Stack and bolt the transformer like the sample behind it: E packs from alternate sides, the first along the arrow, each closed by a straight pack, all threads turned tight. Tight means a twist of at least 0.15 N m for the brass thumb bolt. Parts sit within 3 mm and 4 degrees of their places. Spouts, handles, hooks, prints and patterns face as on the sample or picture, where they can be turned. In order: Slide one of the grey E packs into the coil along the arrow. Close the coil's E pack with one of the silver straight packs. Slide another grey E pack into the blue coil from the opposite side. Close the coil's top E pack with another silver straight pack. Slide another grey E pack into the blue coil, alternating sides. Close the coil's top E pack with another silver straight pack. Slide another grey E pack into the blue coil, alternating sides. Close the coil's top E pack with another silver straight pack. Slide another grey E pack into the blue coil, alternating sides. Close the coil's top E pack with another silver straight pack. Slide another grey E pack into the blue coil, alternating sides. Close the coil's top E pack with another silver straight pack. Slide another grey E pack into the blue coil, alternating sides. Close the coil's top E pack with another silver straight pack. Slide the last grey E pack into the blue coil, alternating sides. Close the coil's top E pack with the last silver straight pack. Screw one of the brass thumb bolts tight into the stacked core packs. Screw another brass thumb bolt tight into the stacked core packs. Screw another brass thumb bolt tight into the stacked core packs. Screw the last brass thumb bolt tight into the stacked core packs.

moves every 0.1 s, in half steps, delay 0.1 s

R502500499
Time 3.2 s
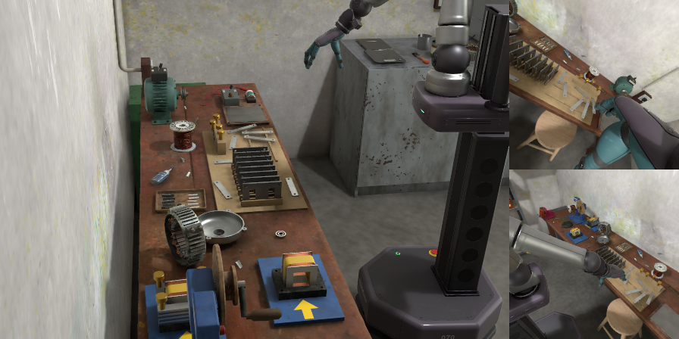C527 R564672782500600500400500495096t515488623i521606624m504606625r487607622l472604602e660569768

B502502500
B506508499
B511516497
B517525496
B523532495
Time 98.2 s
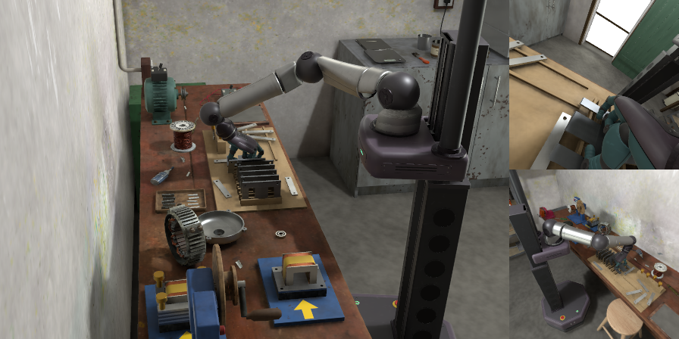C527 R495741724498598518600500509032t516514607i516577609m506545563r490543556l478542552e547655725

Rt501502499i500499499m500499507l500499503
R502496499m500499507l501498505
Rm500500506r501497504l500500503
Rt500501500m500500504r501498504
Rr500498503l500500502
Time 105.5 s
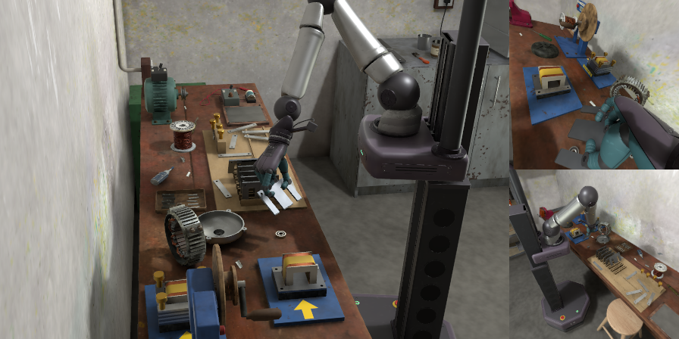C527 R520712618519597484431501428021t517522607i517571609m506545563r489543556l478542551e551593699

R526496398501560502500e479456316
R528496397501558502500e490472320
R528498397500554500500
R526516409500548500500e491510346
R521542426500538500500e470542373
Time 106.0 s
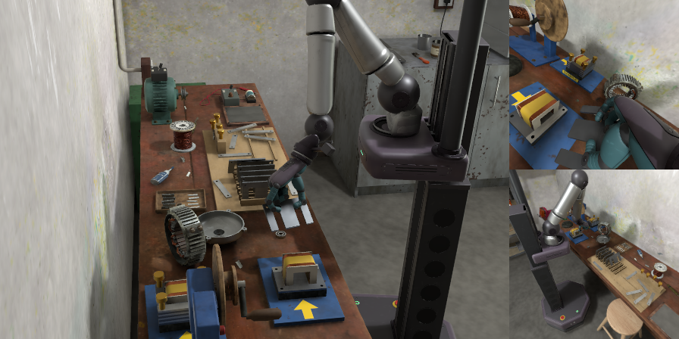C527 R525712595509597477406501466021t517522607i517571609m506545563r489543556l478542551e546583659

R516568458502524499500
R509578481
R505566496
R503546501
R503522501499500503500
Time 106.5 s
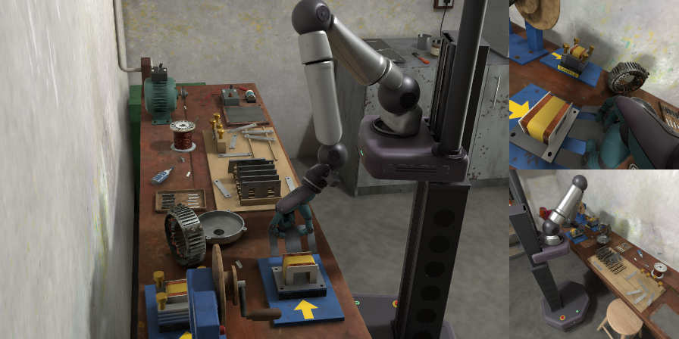C527 R528725585505597477401501484021t517522607i517571609m506545563r489543556l478542551e536596639

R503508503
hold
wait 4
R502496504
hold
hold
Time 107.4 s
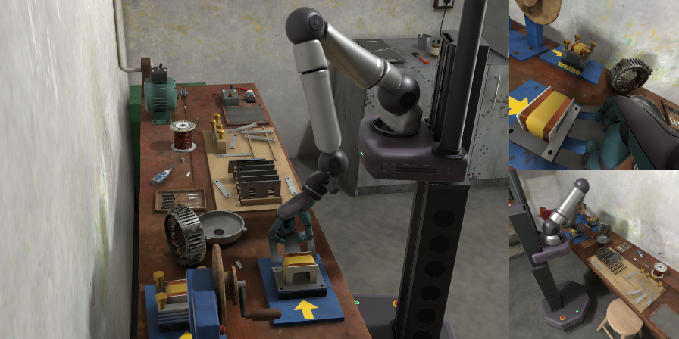C527 R528729585504597476401500484021t517522607i517571609m506545563r489543556l478542551e533600638

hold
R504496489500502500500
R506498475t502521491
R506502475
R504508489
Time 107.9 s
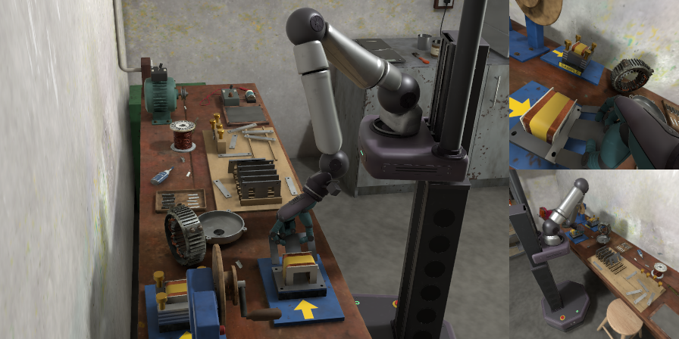C527 R528729582504597476401501485021t517522607i517571609m506545563r489543556l478542551e534600636

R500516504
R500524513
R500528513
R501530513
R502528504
